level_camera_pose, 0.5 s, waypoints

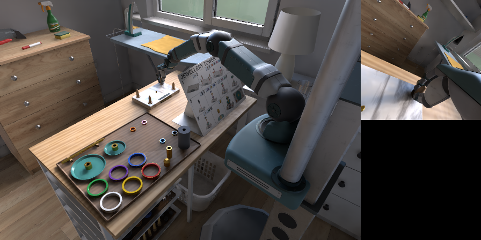R -116 671 1250, -8 100 2, -49 -6 87, 4, tips 14 37 123, 24 55 125, 6 57 124. Base. Camera 1534, 0 61 79, 100 0 0
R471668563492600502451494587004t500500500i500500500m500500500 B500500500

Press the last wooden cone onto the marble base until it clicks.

R471667563492600502451494587014t500494501i500506500m500506500
